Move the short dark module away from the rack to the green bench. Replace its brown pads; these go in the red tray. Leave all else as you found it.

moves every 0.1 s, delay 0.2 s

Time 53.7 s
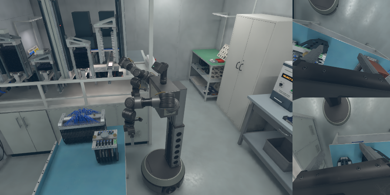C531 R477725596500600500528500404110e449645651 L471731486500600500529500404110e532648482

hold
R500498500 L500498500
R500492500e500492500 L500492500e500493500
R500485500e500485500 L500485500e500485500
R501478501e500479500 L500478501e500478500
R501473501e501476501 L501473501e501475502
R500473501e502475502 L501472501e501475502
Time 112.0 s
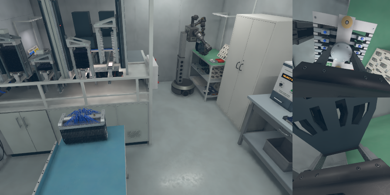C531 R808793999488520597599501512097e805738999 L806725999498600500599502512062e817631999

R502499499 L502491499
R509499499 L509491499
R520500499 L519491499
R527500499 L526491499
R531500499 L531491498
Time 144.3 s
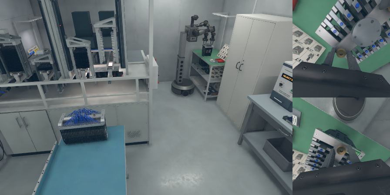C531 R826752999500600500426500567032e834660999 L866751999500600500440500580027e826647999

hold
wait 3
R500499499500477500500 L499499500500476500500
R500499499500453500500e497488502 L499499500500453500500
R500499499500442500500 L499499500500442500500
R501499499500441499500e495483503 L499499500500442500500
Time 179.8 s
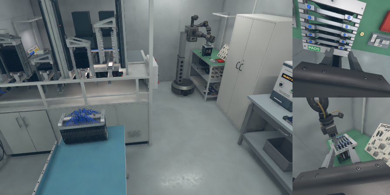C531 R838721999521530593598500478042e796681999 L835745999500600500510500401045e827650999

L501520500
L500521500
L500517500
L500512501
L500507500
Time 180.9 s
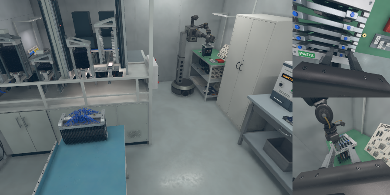C531 R838721999521530593598500478042e796681999 L835756999500600500511500401045e829658999

hold
L499500500500500500471
hold
L500500500
hold
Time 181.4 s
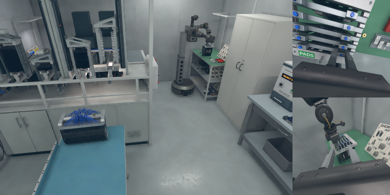C531 R838721999521530593598500478042e796681999 L835756999500600500511500401023e829658999

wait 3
L500495500
L500489500
L500481501
L499475501
L499464500
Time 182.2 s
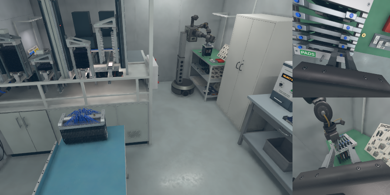C531 R838721999521530593598500478042e796681999 L835752999500600500511500401023e828656999

L499456500
L500447500e488460503
L500442500e484455502
L500440500e478448500
L499439500e475450500
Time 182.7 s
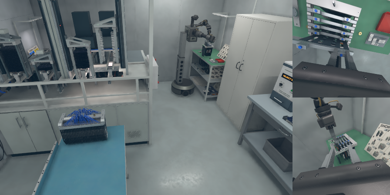C531 R838721999521530593598500478042e796681999 L835729999500600500511500401023e823638999

L499439500e475456500
L500439500e472456498
L501440501e469455495
R500500501500500500494 L502442501500497500500e470461494
R500499505501500500500 L505461503500485500500e479475494
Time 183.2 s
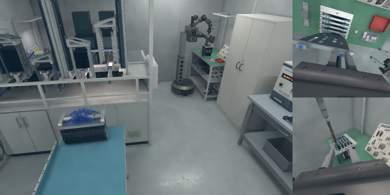C531 R838721999521530593598500478042e796681999 L835698999500600500511500401023e809615999

R502499510502500500500 L510482506501473500500e489488496
R505498520504500499500 L514496508501467500500e498498498
R508497529506500499500 L515500509500466499500e502502500
R509496537508500499500 L514501509501466499500e500500499
R509495541509500498500 L513499509501466500500e500500498
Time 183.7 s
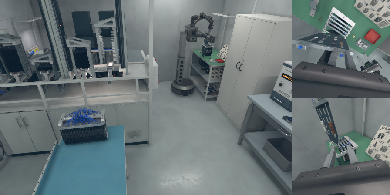C531 R839720999521524595598500478036e803684999 L840687999500600499553500415023e804609999

R508494543509500497500 L512498508501467500500e502502498
R508494542510500497500 L511499507501468500500e500500498
R508494540509500498500 L510500506501472500500e499499497
R508496535508500498500 L509499505500477500500e500501499
R507496528507501499500 L506499504500483500500e502503500
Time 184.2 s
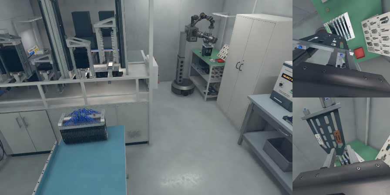C531 R844718999521508597598500479036e818694999 L846687999500600500591500458023e804609999

R504498520505501499500 L504499504501488500500e502502500
R502498513 L502499502501492500500e501501499
R501498507502500499500 L500499500500495500500
R500499502501500500500
L500499500500500501500
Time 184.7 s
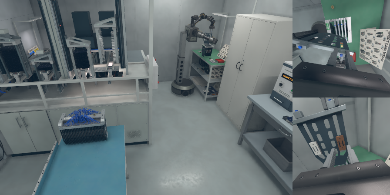C531 R847716999522500598598500478036e823700999 L849687999501600500598499478023e805610999

hold
hold
hold
hold
R500499505
R502499511
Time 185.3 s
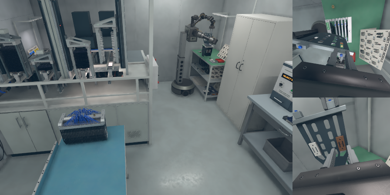C531 R847716999522500598598500478036e823700999 L849687999500600500598500478023e806610999

R504500518
R505501523
R505500522
R503500518e510499517
R502499511e507498512
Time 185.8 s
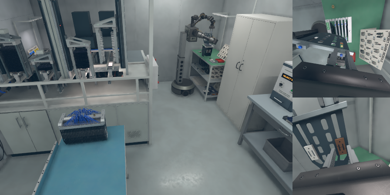C531 R849717999522500598598500478036e827702999 L849687999500600500598500478023e805610999

R501500507
hold
hold
R500500500500500500464 L499499499
hold
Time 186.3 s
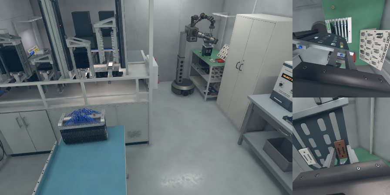C531 R849716999522500598598500478036e829702999 L849687999500600501598500478023e805610999

hold
hold
hold
hold
R499500500500497500500
R499500499499495500500
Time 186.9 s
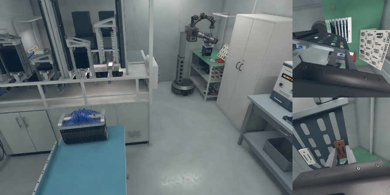C531 R849716999522500598598500478028e829702999 L849687999500600501598500478023e805610999

R499500499499492500500
R500499498500491500500
R499499497500493500500
R499499494500496500500
R496500486499499500500
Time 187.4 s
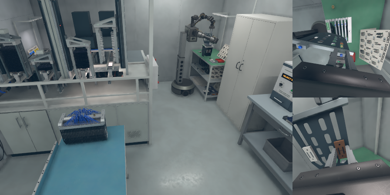C531 R849716999510500600600500490028e830699999 L849687999500600500598500478023e805610999

R494501477498501500500
R492502464495504501500
R492504454493507503500
R496512446489511506500e473479456
R501521443485513509500
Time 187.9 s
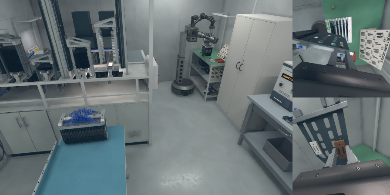C531 R847718999514507599599501486028e823695999 L849687999500600500598500478023e805610999

R512534443481517514500
R521547446478520519500
R529556452477522523500
R534560457476523525500e512480509
R536561460476523526500e524480523
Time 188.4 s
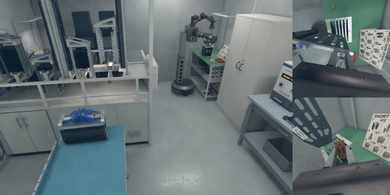C531 R853737999535545582587518453028e812685999 L849687999500600500598500478023e805610999

R536561460475524526500e531481532
R533560459475524526500
R532558459475524525500
R529556460476523525500
R527551463477521523500
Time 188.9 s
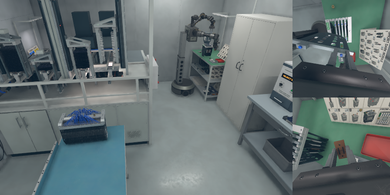C531 R870768999530587540549522416028e826678999 L849687999500600500598500478023e806610999

R523544469480518520500
R518535476484515516500
R512525483488511512500
R508517488492507508500
R505510493495505505500
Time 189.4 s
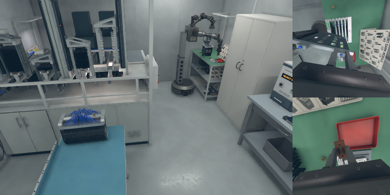C531 R881789999505600505517504402028e838685999 L849687999500600500598500478023e806610999

R502506496497503503500
R501502499
hold
hold
hold
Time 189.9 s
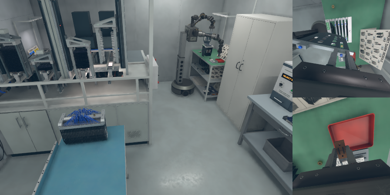C531 R883792999500600500512500401028e839688999 L849687999500600500598500478023e806610999

R500504500
R500510499
R500519499
R500526499
R500528499
R500526499
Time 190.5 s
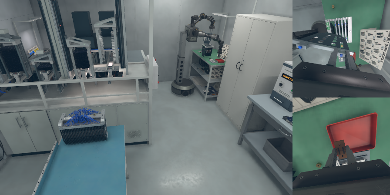C531 R883799999499600500512500401028e839693999 L849687999500600500598500478023e806610999

R500523500
R500521499
R500518500
R500515500
R500511500
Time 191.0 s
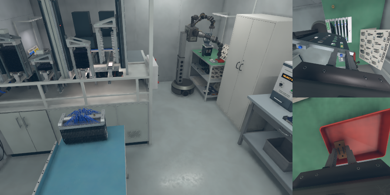C531 R883811999500600500512500401028e837703999 L849687999500600500598500478023e806610999

R500507500
hold
R499501500
hold
hold
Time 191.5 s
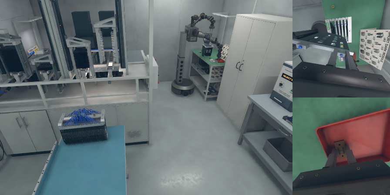C531 R883814999500600500512500401028e836706999 L849687999500600500598500478023e806610999

hold
R500499500500500500510
hold
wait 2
R500497500
R500492500
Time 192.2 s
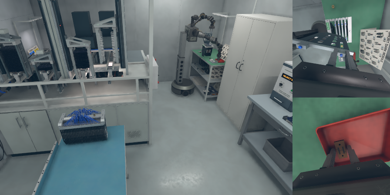C531 R883814999500600500512500401038e836706999 L849687999500600500598500478023e806610999

R500482500
R499471500
R496465498500495500500
R491467494500487500500e503464474
R484476490500476500500e501470473
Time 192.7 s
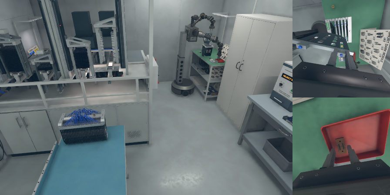C531 R882802999500600500517500401038e838697999 L849687999500600500598500478023e806610999

R478488485500467501500e497479473
R474496483500460501500e493490470
R472500482500457500500e490495468
R471500482500456500500e488497467
R471500481500456501500e487501469
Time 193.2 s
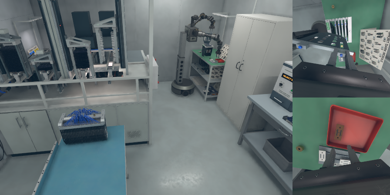C531 R871797999500600500568500426038e836687999 L849687999500600500598500478023e805610999

R472500482500457501500e486503470
R474500483500459500500e487499473
R476500486500464500500e487501476
R480499488500470501500e489500481
R485500491500477501500
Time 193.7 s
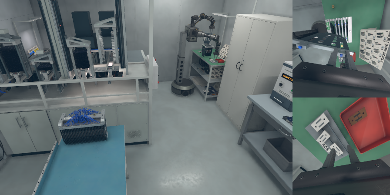C531 R858797999501600500600499491038e829687999 L849687999500600500598500478023e805610999

R489501493500483500500
R493500496500490500500
R496499498500494500500
R498499499500497500500
R499500499
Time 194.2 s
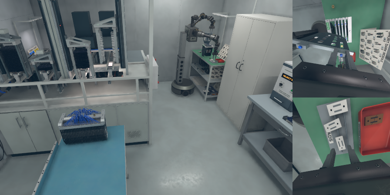C531 R853797999500600500598500519038e827686999 L849687999500600500598500478023e806610999

hold
hold
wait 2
R499505500
R499511500
R500519500
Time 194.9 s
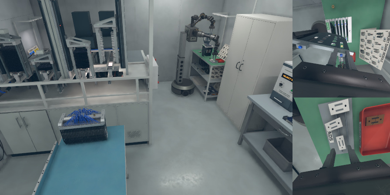C531 R852798999500600500598500519038e827687999 L849687999500600500598500478023e806610999

R501525501
R500525501
R499520500
R499513500
R500508500
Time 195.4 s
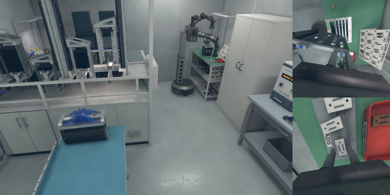C531 R852809999500600500598500520038e827694999 L849687999500600500598500478023e806610999

R500503500
R500501500
hold
R500500500500500500462
hold
hold
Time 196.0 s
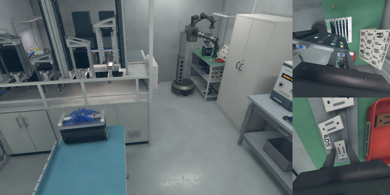C531 R852811999500600500598500520038e827696999 L849687999500600500598500478023e806610999

hold
hold
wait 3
R499494500
R499487500
R500476501501500500500
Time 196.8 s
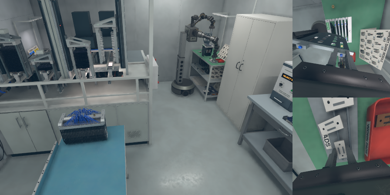C531 R852811999500600500598500520028e827696999 L849687999500600500598500478023e806610999

R500467504502500500500
R498459509505501501500
R496454516509502501500
R494450529517504500500e485473474
R493446542525506500500
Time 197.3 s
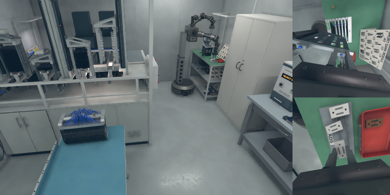C531 R852791999500600510598498517028e825685999 L849687999500600500598500478023e806610999

R491443551530507500500
R490440555533508500500
R490438557534508500500
R491437557535508500500
R491436558536508500500
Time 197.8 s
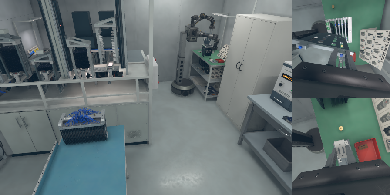C531 R848764999505584554600492503028e812679999 L849687999500600500598500478023e805610999

R491437556535508500500e484512488
R492436556535508500500e492513495
R494438556534507499500
R497446558531506499500
R501457559527505499500
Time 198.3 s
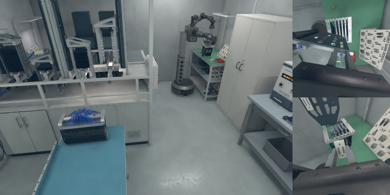C531 R843732999515540591599495485028e807685999 L849687999500600500598500478023e805610999

R505470560523504499500
R508480558518503499500e529535543
R508489550513502499500e526527542
R507494542509502499500
R506498531505501499500
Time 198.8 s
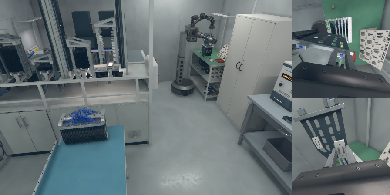C531 R846717999521505598598500479028e820700999 L849687999500600500598500478023e805610999

R505500522
R503500513
R501501508
R500500504
R500500502
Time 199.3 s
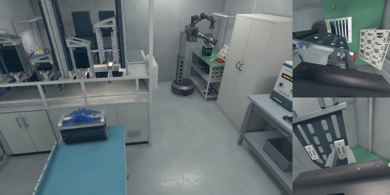C531 R848716999522501598598500478028e825704999 L849687999500600500598500478023e806610999

hold
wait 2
R500500501
R500500503501501500500
R501500506
R501501507
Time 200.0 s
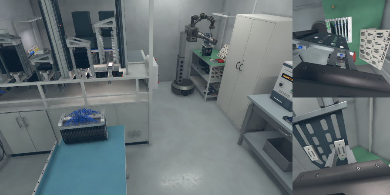C531 R848716999522500598598500478028e825705999 L849687999500600500598500478023e806610999

R501500507
R501500506
R501500505
R501500504501500499500
R500500503
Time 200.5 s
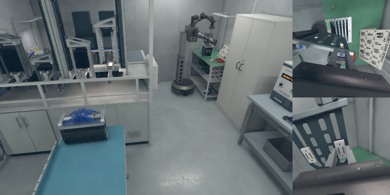C531 R849717999522500597597500478028e826706999 L849687999500600500598500478023e806610999

R500500502500500500500
hold
hold
hold
R500500501500500500534
hold
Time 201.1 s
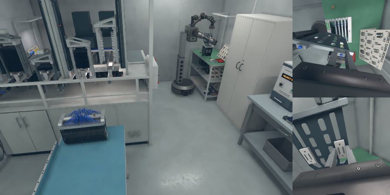C531 R849717999522499597597500478028e826707999 L849687999500600500598500478023e806610999

R499499500
hold
hold
R500500500
L499499500500502500500
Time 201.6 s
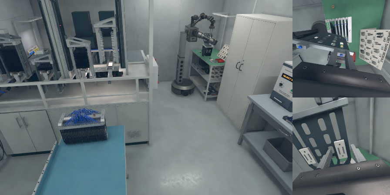C531 R849716999522499597597500478062e826707999 L849687999500600500598500478023e806610999

R500500499 L499499500500507500500
R499500498 L499499501500515501500
L499499501500523501500
R499500499 L499499500500531500500
L499499501500538500500
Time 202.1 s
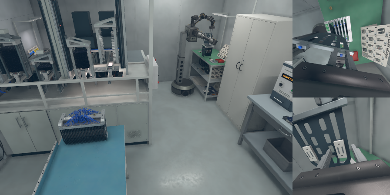C531 R849717999522499597597500478062e826707999 L849687999500600500591500459023e805609999

L499499501500542500500e491491497
L499499501500544500500
L499499501500544500500
L499499501500544501500
R500499501500500500474 L500499501500541501500
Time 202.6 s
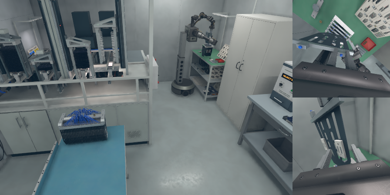C531 R849717999522499597597500478062e826707999 L849687999500600500539500408023e801606999

R501499504 L500499501500535500500
R501500507 L500499501501528500500e493493494
R501500509 L500499501501520500500
R501500508 L500499500501512500500
R501500505 L499499500
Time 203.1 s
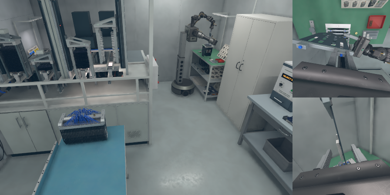C531 R850717999522499597597500478051e827707999 L849687999500600500481500402023e798603999

R501500504500500500460
R500499504500500500464 L499499500500500500500
R500499503
L499499500
hold
